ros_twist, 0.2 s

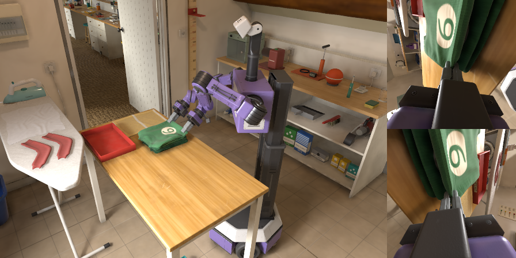R 509 -118 870, 63 47 -62, 50 37 78, 8. L 417 4 871, 63 47 -62, -50 -37 -78, 7. Base. Camera 365 1509 1763, 0 -86 -50, -100 0 0

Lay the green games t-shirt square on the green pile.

right_twist: {linear: {x: -0.006, y: 0.000, z: -0.004}, angular: {x: 0.02, y: -0.03, z: 0.00}}
right_gripper: {position: 0.007}
left_twist: {linear: {x: -0.004, y: -0.006, z: -0.005}, angular: {x: 0.03, y: -0.02, z: 0.00}}
left_gripper: {position: 0.000}
cmd_vel: {linear: {x: 0.000, y: 0.000}, angular: {z: 0.00}}
